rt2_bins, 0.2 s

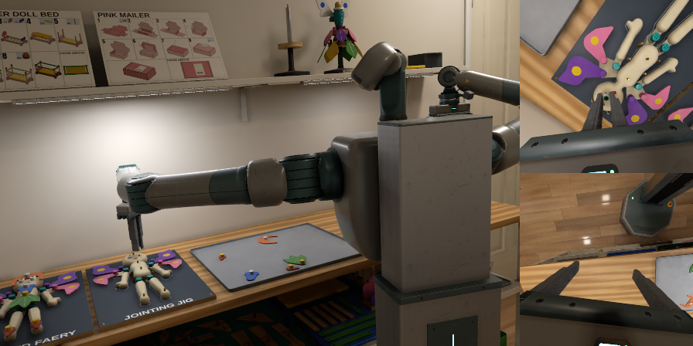R 419 -404 1112, 0 0 -100, 0 100 0, 128. L 597 702 863, 0 0 -100, -90 44 0, 16. Base. Camera -920 519 1356, 97 -18 -18, -19 -98 -8

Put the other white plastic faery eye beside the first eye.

0 128 128 128 128 128 128 0 128 127 123 128 128 128 255 128 128 128
